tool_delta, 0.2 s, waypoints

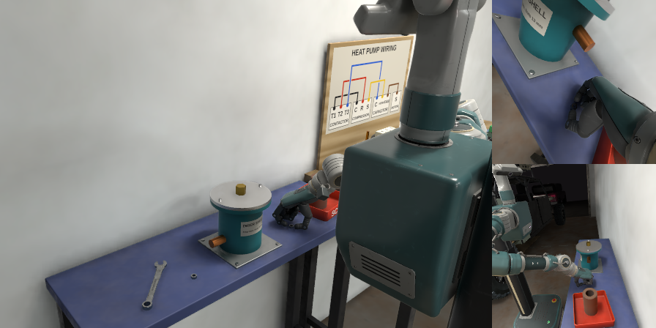R 143 631 1072, -4 100 1, -94 -4 33, 10, tips 17 29 106, 18 65 107, 6 44 74, -10 40 66, -22 39 60. Camera 1407, 1 38 93, 100 -2 0

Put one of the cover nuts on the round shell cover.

R500500500500500500499t501501500i500499500m499500500r500500501l500500500
